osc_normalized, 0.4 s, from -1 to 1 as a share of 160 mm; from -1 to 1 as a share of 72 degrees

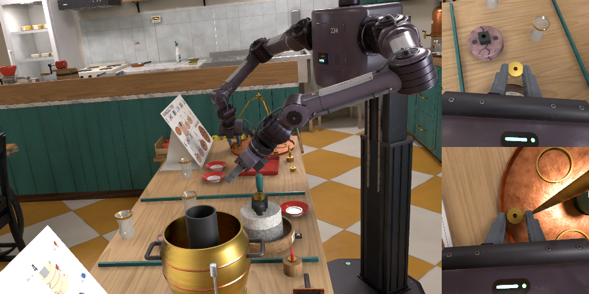R 266 -611 37, -30 -41 -86, -81 59 0, 31. L 592 153 192, 49 -51 -71, -72 -70 0, 22. Base. Camera 1009 1233 651, -33 -90 -30, -92 37 -10

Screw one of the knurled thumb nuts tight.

[-0.004, 0.004, 0.001, -0.001, 0.002, 0.087, 0.70, 0.003, -0.001, -0.002, 0.000, 0.000, 0.000, 0.76, 0.000, 0.000, 0.000]
